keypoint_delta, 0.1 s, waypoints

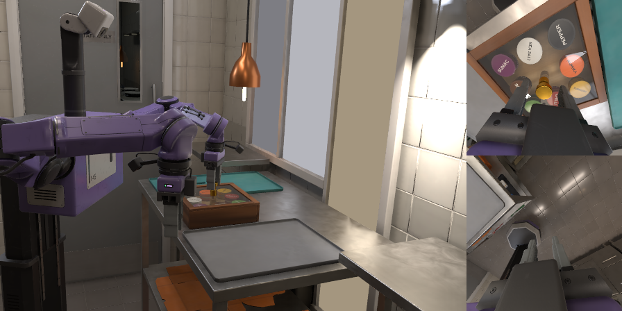R -113 365 876, 0 100 0, -9 0 -100, 32. L -51 451 1503, 0 100 0, 25 0 97, 60. Base. Camera 561, 1 22 97, 100 -4 0

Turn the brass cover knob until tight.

R499500500502500500502500500 L500491500500500500500500500
